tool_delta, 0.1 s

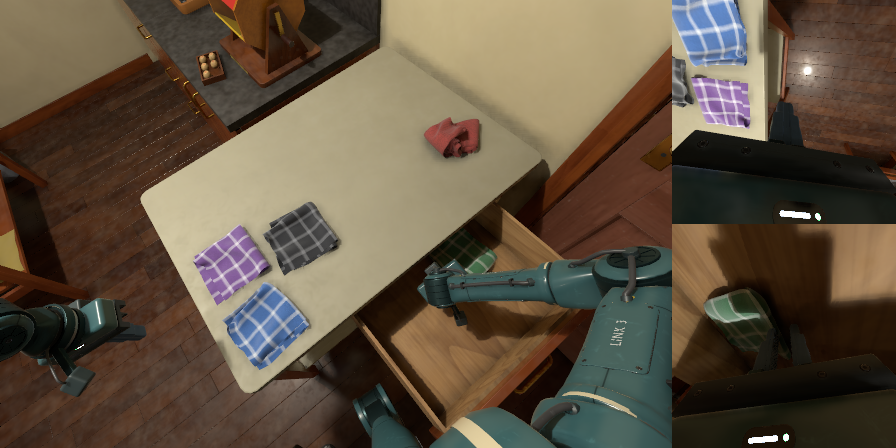R 207 826 234, 26 89 38, -77 43 -48, 18. L -405 548 67, 14 99 9, -87 17 -46, 0. Base. Camera 1505, -8 90 43, 100 9 0

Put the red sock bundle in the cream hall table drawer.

R501505486491500500500 L500500500 B500500500
